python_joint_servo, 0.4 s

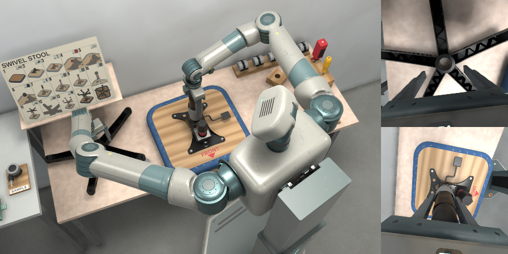R joints 90 20 -103 104 -94 77 6, 551 -30 225, 0 0 -100, -98 19 0, 64. L joints 84 38 -120 60 104 -59 19, 713 419 90, 0 0 -100, 1 -100 0, 122. Torso joints 756. Base. Camera -286 512 1784, 42 -26 -87, -58 -82 -4
right.servo_j([1.564, 0.347, -1.796, 1.821, -1.639, 1.352, 0.107])
right.gripper.move(0.064)
left.servo_j([1.472, 0.666, -2.097, 1.041, 1.820, -1.026, 0.335])
left.gripper.move(0.122)
torso.move(0.756)
base.move(0.000, 0.000, 0.000)

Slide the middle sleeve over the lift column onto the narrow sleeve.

right.servo_j([1.565, 0.347, -1.796, 1.821, -1.638, 1.353, 0.106])
right.gripper.move(0.083)
